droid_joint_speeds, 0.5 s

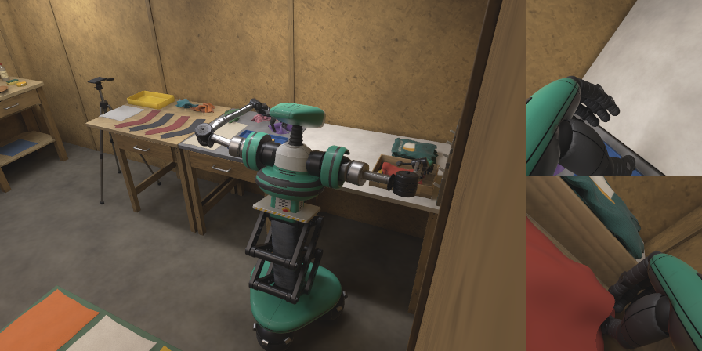R joints 93 101 -91 103 69 -23 12, 540 -540 28, 32 -16 -93, 95 5 31, 7, tips 15 34 123, 21 55 125, 4 57 125, -13 59 121, -27 59 110. L joints 65 98 -27 129 108 -57 1, 454 259 201, 14 -10 -99, -81 57 -17, 51, tips 15 -14 125, 21 -80 125, 4 -80 125, -12 -81 121, -28 -83 109. Torso joints 142. Base. Camera -1386 -655 1164, 74 42 -53, 46 -88 -5

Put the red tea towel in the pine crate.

[0.00, -0.02, 0.00, -0.02, -0.01, 0.00, 0.01, 1.00, 0.000, 0.012, 0.001, 0.000, -0.014, -0.002, 0.000, -0.014, 0.001, 0.000, -0.016, 0.000, -0.001, -0.017, -0.001, 0.00, 0.00, 0.00, 0.00, 0.00, 0.00, 0.00, 0.46, 0.000, 0.000, 0.000, 0.000, 0.000, 0.000, 0.000, 0.000, 0.000, 0.000, 0.000, 0.000, 0.000, 0.000, 0.000, 0.000, 0.000, 0.000, 0.000]
